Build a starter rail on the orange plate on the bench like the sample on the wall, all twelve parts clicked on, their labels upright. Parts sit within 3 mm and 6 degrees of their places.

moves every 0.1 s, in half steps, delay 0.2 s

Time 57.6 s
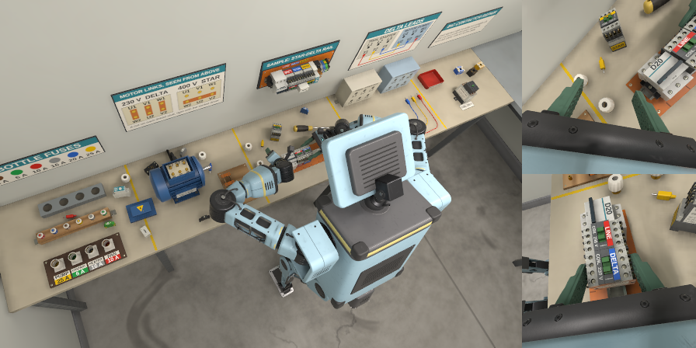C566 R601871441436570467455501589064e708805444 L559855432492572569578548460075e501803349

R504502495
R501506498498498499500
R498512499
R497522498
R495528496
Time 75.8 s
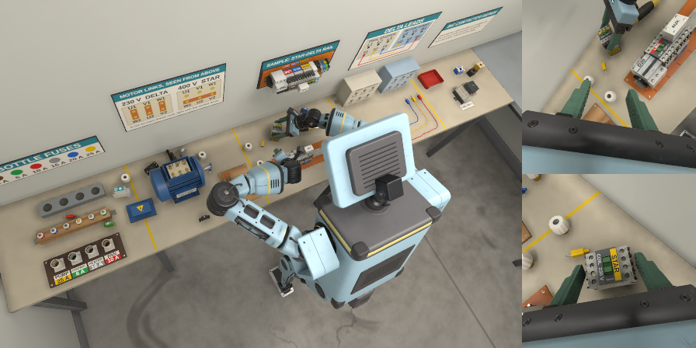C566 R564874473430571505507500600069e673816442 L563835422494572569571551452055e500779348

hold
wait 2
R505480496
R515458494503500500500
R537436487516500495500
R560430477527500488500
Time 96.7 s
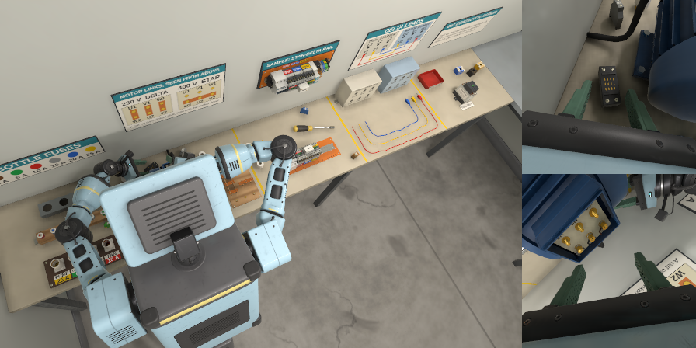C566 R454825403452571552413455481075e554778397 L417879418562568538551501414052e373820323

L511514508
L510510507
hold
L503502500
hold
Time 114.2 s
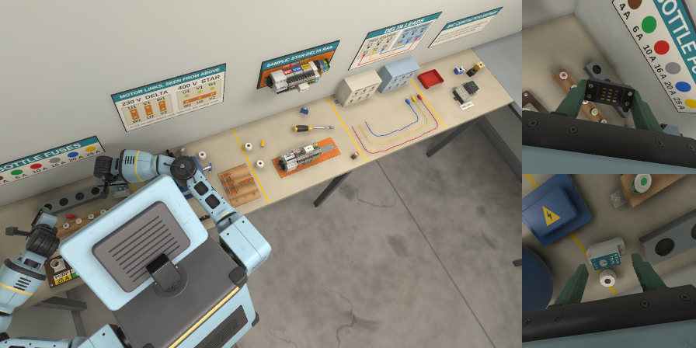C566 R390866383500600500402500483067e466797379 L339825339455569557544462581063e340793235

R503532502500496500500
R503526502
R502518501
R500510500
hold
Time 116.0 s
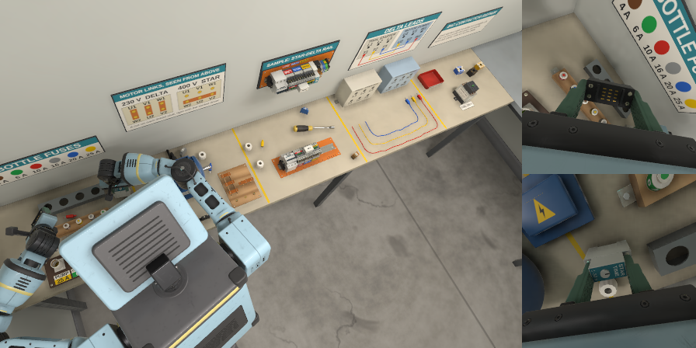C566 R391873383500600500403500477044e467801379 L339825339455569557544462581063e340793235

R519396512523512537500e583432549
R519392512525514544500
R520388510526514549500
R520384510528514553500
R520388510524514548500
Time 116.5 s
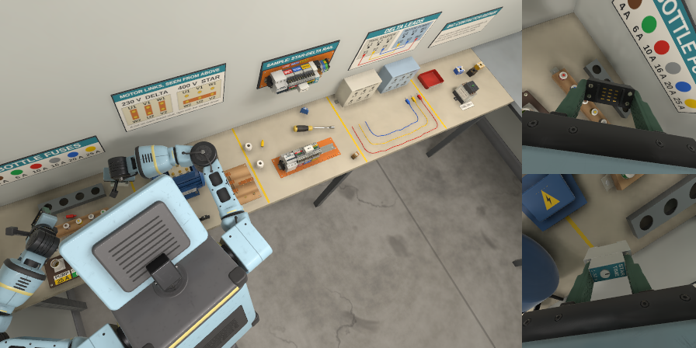C566 R395848386473595518404476484044e486785391 L339825339455569557544462581063e340793235

R520396507517510540500
R516418505513506530500
R512444504508504516500
R506472502504502505500
hold
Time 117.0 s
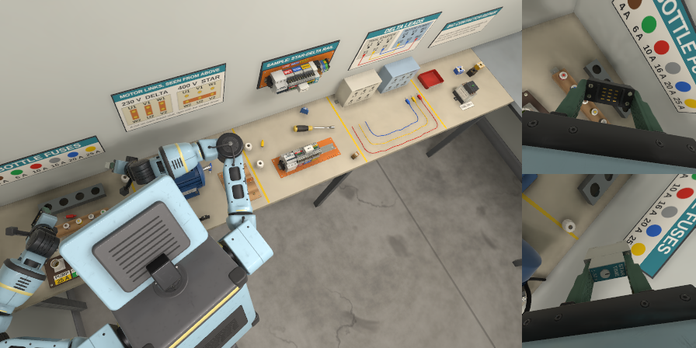C566 R400819389441571538420441486044e506777396 L339825339455569557544462581063e340793235

R500500500500500500500
hold
hold
B500499499
B500497499
L502500501 B499495498
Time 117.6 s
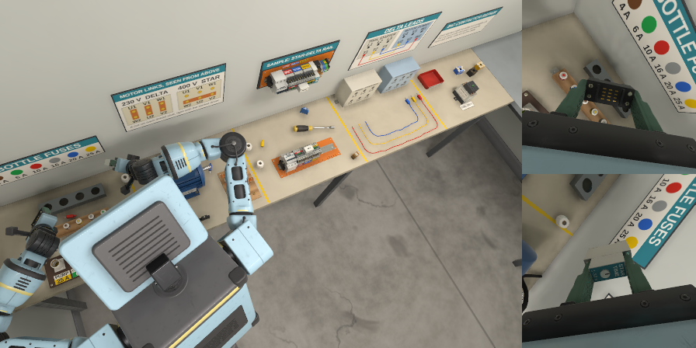C566 R401816389439569540422439486044e507776396 L339825339455569557544462581063e340793235

B499493497
B499492496
R500500500 B498490496
B498488495
B498486494
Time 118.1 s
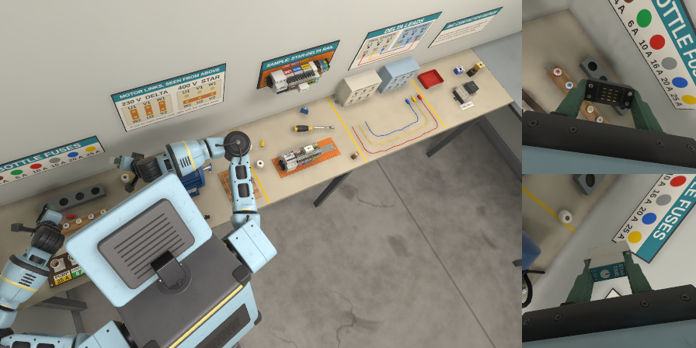C566 R405816392440569541422439487044e511776397 L343825343456569557545462581063e342793238

B498484493
B497483492
B497481492
B497479491
B496477490
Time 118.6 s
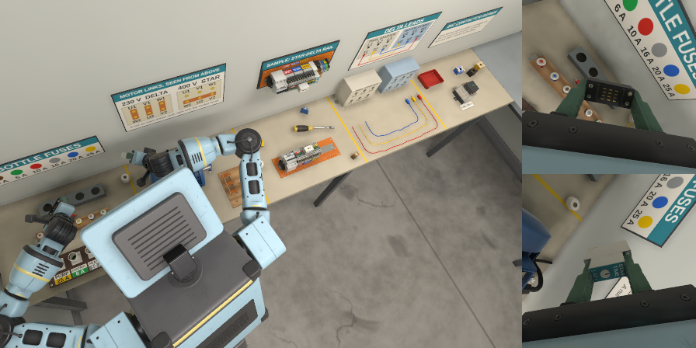C566 R416816398441569542421439489044e521776401 L352825351458569558547462580063e348793246

B496476489
B496475489
B496473488
B495472488
B495470487
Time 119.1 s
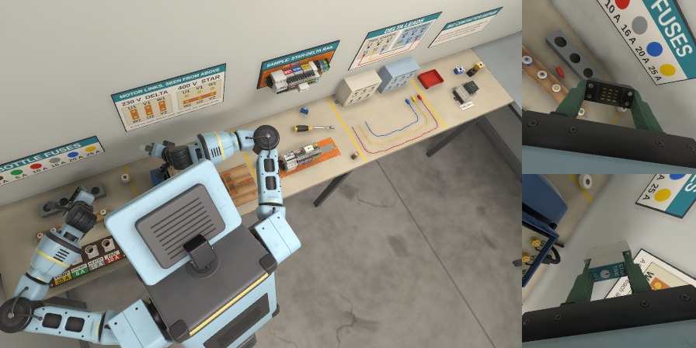C566 R433816408443569545421439492044e537776405 L367825363460569560550462578063e359793257

B495469486
B495468486
B494467486
B494466485
B494465484
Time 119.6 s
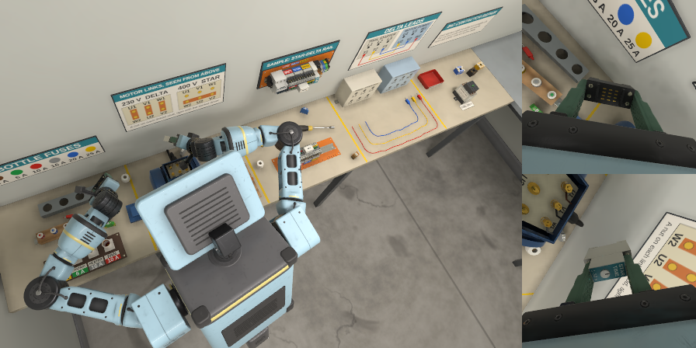C566 R455816419445569547421439496044e559776411 L387825377463569562554462575063e373793272

B494464484
B494463484
B494462484
B494462483
B493462483
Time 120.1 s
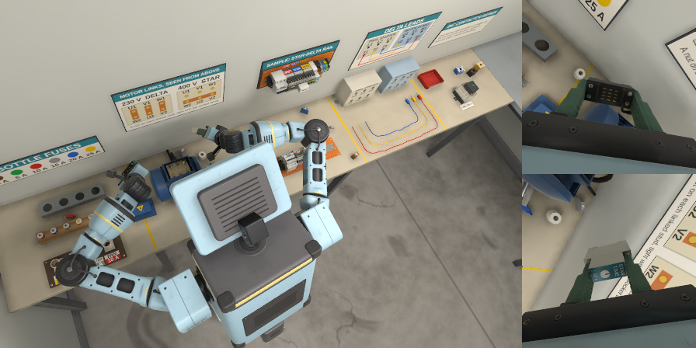C566 R482816430448569551421439501044e585776416 L412825393467569564559462571063e391793289

B493461483
B493460483
B493460483
B493460482
B494461482
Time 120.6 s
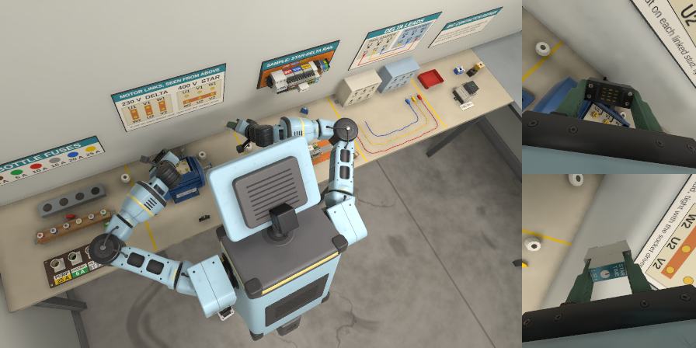C566 R512816440452569554421439506044e613776420 L440825408471569566563462567063e412793305

B494460482
B493460483
B493461483
B493461483
B494461483
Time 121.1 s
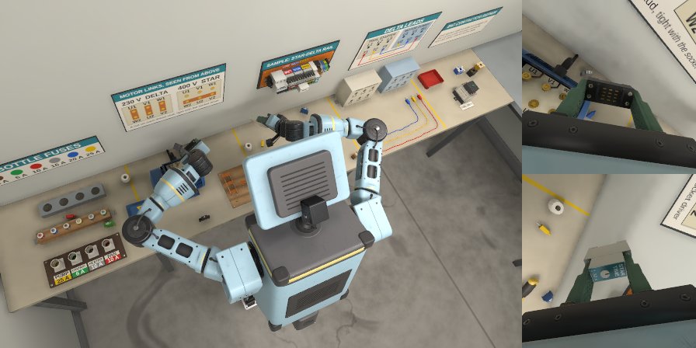C566 R544816449455569557421439512044e643776421 L469825422476569568568462563063e434793321

B494462483
B494462483
B494463484
B494464484
B494465485
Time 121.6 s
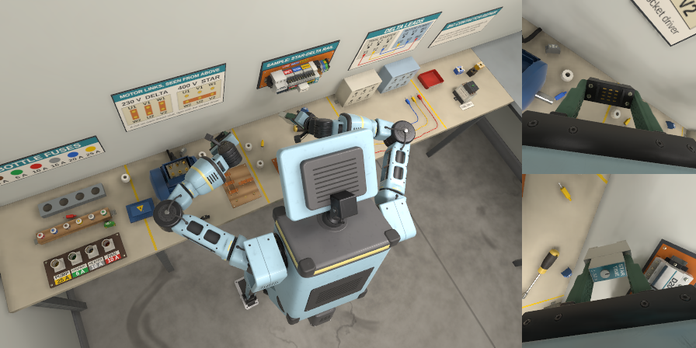C566 R574816456459569560422439517044e672776421 L498825433480569569572462558063e456793335

B494465485
B494466485
B494467485
B495469486
B495470487
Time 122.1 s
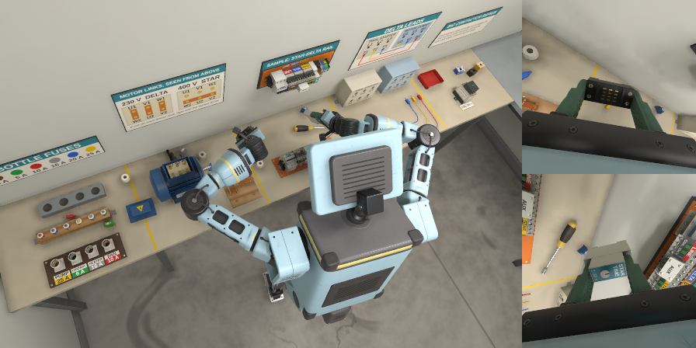C566 R602816459463569562424439522044e698776419 L525825442484569570575462554063e478793346

B495471488
B496473488
B496474489
B496475489
B496477490
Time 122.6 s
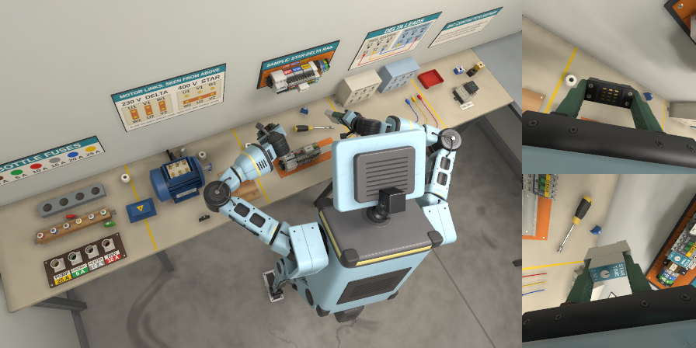C566 R626816461466569564425439525044e720776417 L548825447488569571578462550063e496793355

B496479491
B497481491
B497482492
B498483493
B498485494
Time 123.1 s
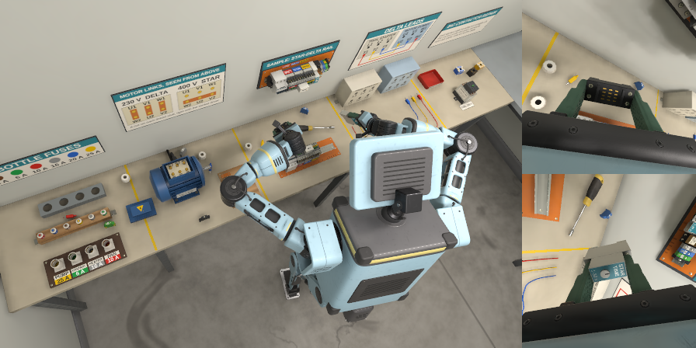C566 R643816462468569565426439528044e736776414 L564825451491569572580462547063e510793360

B498488494
B498490495
B499491496
B499493497
B499495498
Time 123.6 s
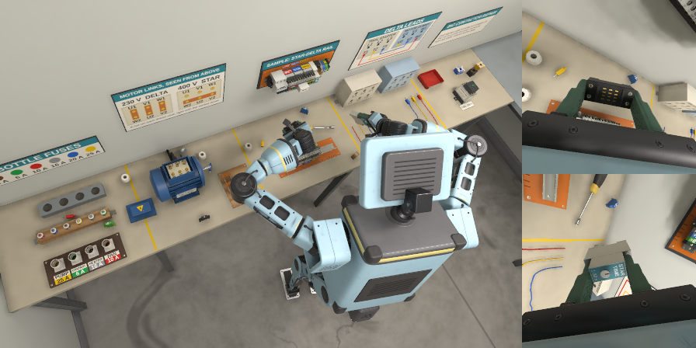C566 R654816462470569566426439530044e746776412 L575825453492569572581462545063e519793364

B499497499
hold
hold
hold
hold
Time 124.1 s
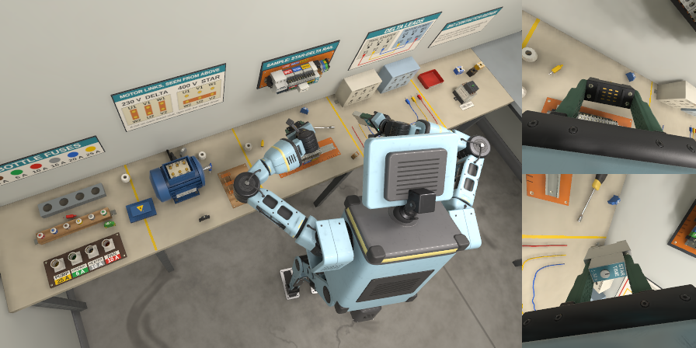C566 R656816462470569566426439530044e749776411 L577825453493569572581462545063e522793365

hold
R484524495492504501500
R463552493482508504500
R446576492477514510500
R437588491475520516500
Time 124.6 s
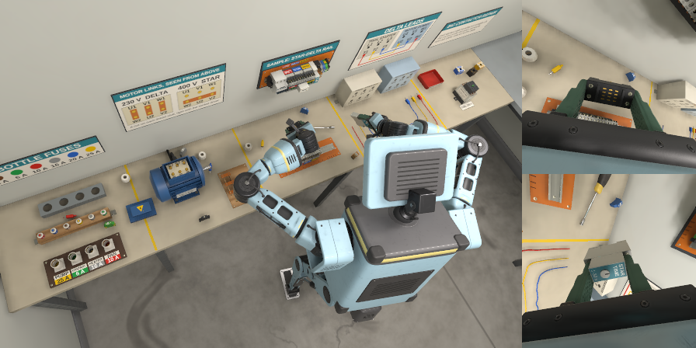C566 R654820461471572563428440534044e748777412 L578825453492569572581462545063e522793365

R432594487473526520500
R432590487468528519500
R439586485455528504500
R449582482442528487500
R454568481443524480500
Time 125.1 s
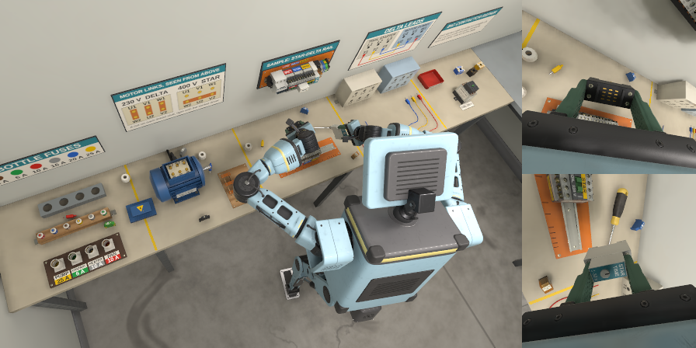C566 R637844458473584547447447566044e730790418 L577825453492569572581462545063e522793365

R462556481451518479500
R469550484462514481500
R477548488472510484500
R483544492484506491500
R488542496
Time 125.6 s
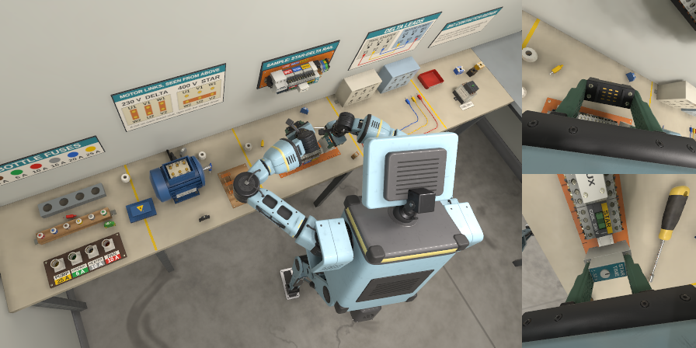C566 R625862452497600506456493589044e700798418 L577825453493569572581462545063e522793365

R494528501500500500500
R499510502500500500500
hold
R500498500
hold
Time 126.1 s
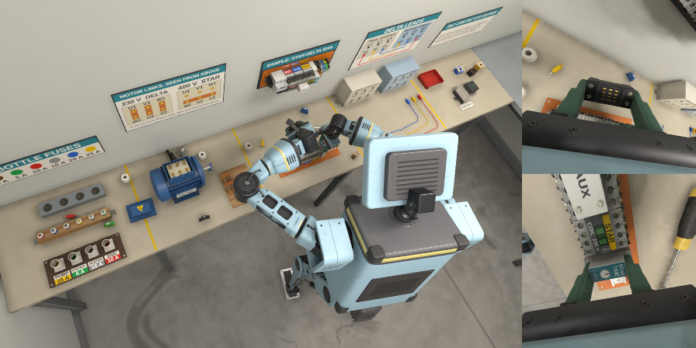C566 R623869451500600501457499590044e691803415 L577825453493569572581462545063e522793365

hold
R497502500
R493506500498498499500
R488508499
R488506499498498499500
R494506501
R498506499
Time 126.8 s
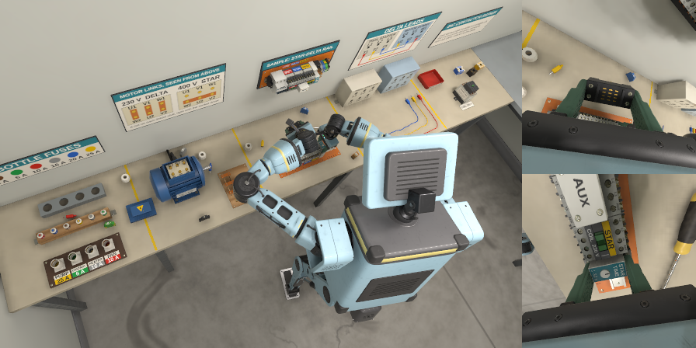C566 R621870451501600500456500590044e688803414 L577825453493569572581462545063e522793364

R500508500
R502508501
R500504503
R499500504
R501500498
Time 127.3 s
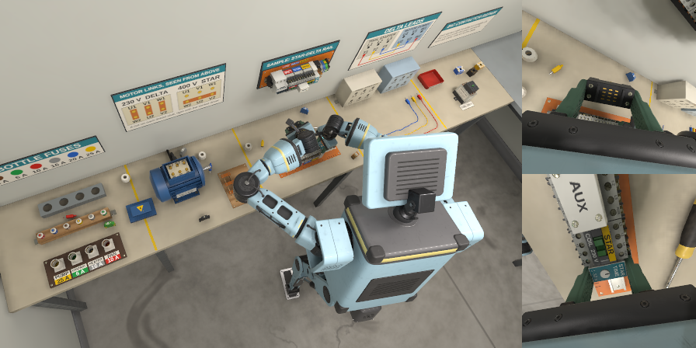C566 R621872451501600500455501590044e687804413 L577825453493569572581462545063e522793365

R504500495
R502502497
R500506500
R499514502
R500524500
